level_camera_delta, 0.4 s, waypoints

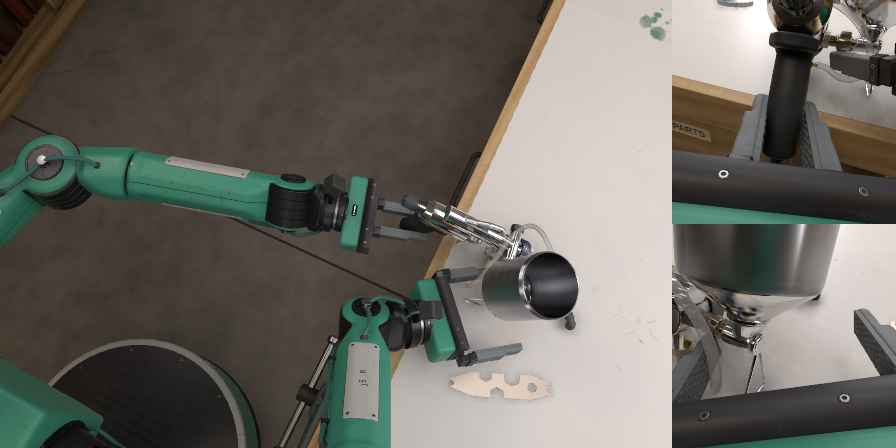R 160 986 197, 94 29 18, 22 -13 -97, 110. L 53 998 335, 98 12 -17, -18 9 -98, 26. Camera 1926, -8 94 32, 100 8 0

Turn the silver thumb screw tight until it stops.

R484464509484507505501 L503498500500499499474
